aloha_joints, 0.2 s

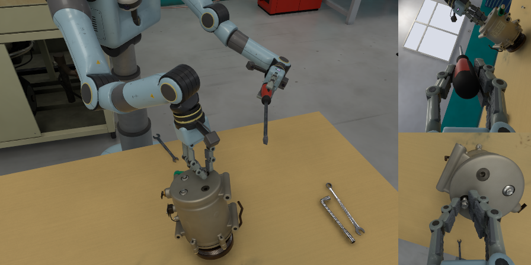R joints 46 27 76 23 -104 -158, 612 -452 237, 29 -3 -96, -47 -87 -12, 14. L joints 55 -9 21 97 -78 -4, 639 -83 253, 11 -98 14, -22 -17 -96, 30. Torso joints 461. Camera 851 -938 824, -35 67 -65, 88 47 1
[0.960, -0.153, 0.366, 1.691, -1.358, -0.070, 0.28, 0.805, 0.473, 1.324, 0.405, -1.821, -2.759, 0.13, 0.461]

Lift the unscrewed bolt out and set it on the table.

[0.956, -0.154, 0.375, 1.692, -1.359, -0.068, 0.01, 0.806, 0.479, 1.341, 0.413, -1.838, -2.751, 0.10, 0.461]
